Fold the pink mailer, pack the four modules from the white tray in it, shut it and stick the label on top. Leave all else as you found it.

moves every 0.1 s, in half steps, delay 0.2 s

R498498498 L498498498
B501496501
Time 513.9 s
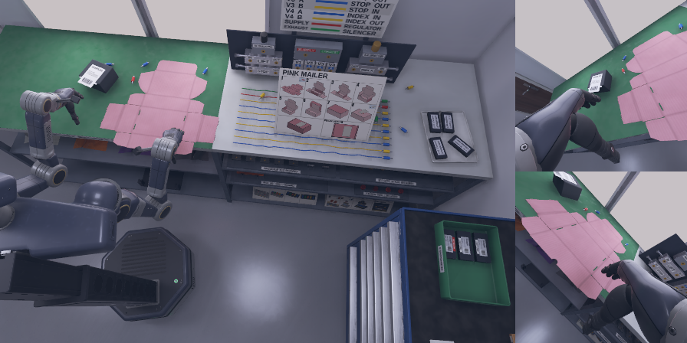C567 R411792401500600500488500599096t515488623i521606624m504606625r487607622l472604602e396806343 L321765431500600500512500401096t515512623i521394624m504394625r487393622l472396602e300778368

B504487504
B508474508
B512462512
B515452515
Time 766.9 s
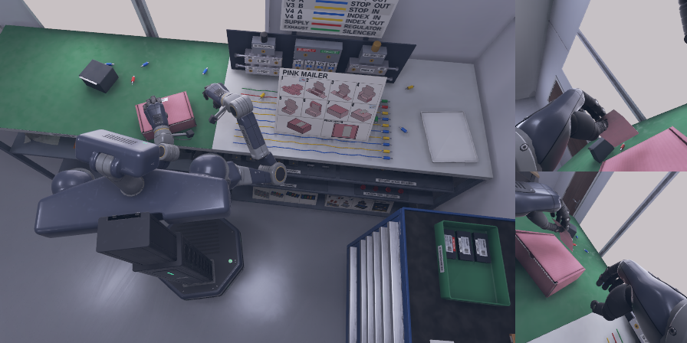C567 R449779448475593528439462569030t515525625i521569625m504569625r488570621l472572609e510797374 L395775444473550582516587453000t516457623i521445625m504445625r488447621l472447609e362822355

R466506519494480490500 L498512506
R433512539490460480500 L494526512t501495499i499504498
R415514550488452476500 L490532516
R415514548490452476500e468428605 L490530514
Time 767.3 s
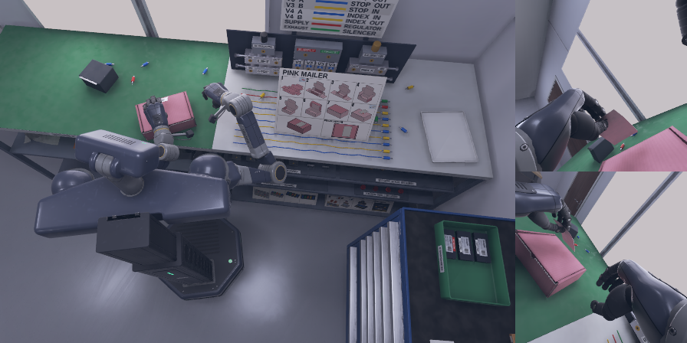C567 R446779449476594525434465566030t515525625i521569625m504569625r488570621l472572609e510795378 L396776445473550582516587453000t516457623i521445625m504445625r488447621l472447609e362822354

R417514546490452476500e454430599 L496528504
R419514544490452478500e434434595 L500526492
R419516544490454478500e416438590 L504524486
R417516540490456478500e406440578 L504522482
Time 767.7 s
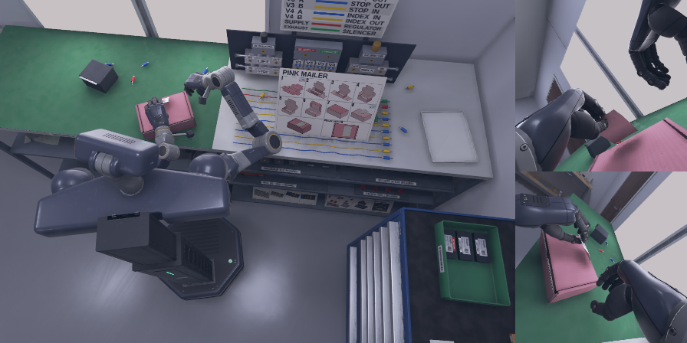C567 R429783460487599509410485540030t515525625i521569625m504569625r488570621l472572609e504779401 L394783448473550582516587453000t516457624i521445624m504445625r488447621l472447609e359822351

R412520512494474486500e421468550 L504524482
R408526482500492496500e446500523 L504526482
R409532468e460516511 L506526484
R415534466e460518509 L504526486
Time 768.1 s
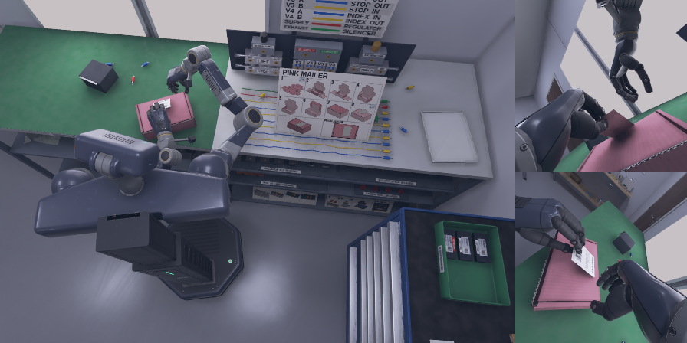C567 R411787467500600499401501512030t515525625i521569625m504569625r488570621l472572609e485768417 L395789445473550582516587453000t516457624i521445624m504445625r488447621l472447609e357823348

R434536475 L502528490
R458540485 L500528492
R480536490 L500516494
R494530494
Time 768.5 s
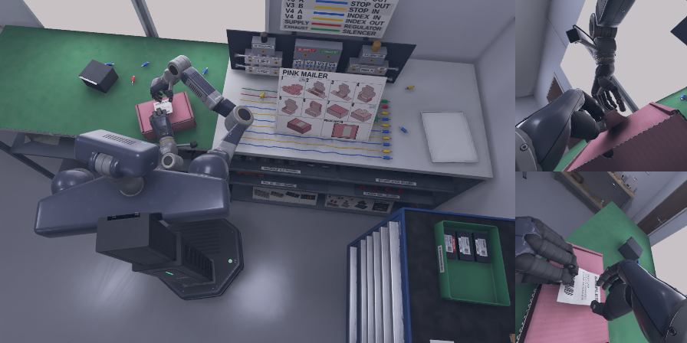C567 R393795461501600500401501512030t515525625i521569625m504569625r488570621l472572609e477771419 L396795442473550582516587453000t516457624i521445624m504445625r488447621l472447609e355824344

R500526498
R502532498
R502534498i500501500m500501501 L500500500
R502534500
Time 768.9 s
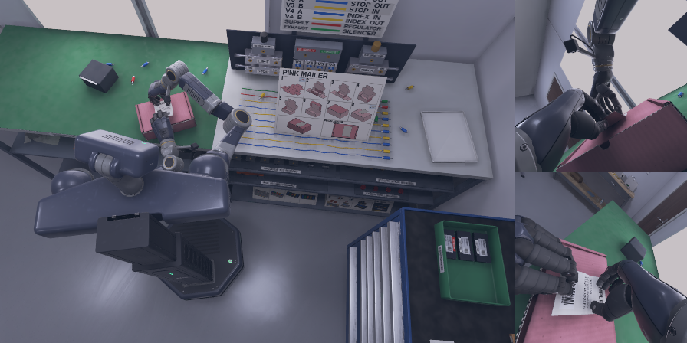C567 R391799460499600501401499512030t515524624i521568625m504569625r488570621l472572609e476774418 L396797442473550582516587453000t516458624i521445624m504445625r488447621l472447609e355824343

Ri500502500
Ri500502501
Rt501502500
hold
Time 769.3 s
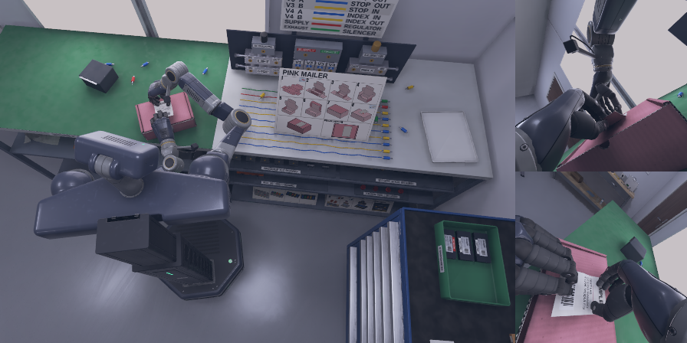C567 R391799460500600501401500512030t515523624i521568625m504568625r488570621l472572609e476774418 L396797441473550582516587453000t516458624i521445624m504445625r488447621l472447609e355824344

Ri500503501m499502501 L498498502t501497499i500502500m500501500
L498494502t501500500i500501500m500501500
Rt501503500i500504501 L498492502t500502500i500498500m500498500r500498500l500498500
Rm500503502 L498492504t500503500i500497500m500497500r500497500l500497500
L498492502t500504500i500495500m500495500r500495500l500495500
